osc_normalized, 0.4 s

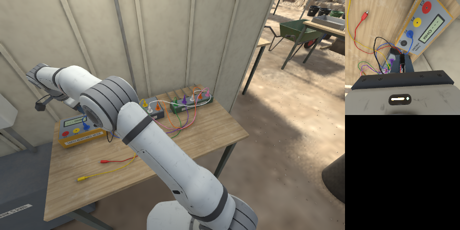R 556 513 226, 24 -10 -96, 60 80 7, 12. Base. Camera 4 142 732, 69 -7 -72, -9 -100 0

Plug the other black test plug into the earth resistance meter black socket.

[0.147, -0.005, -0.426, -0.257, -0.229, 0.096, 1.00, 0.000, 0.000, 0.000]
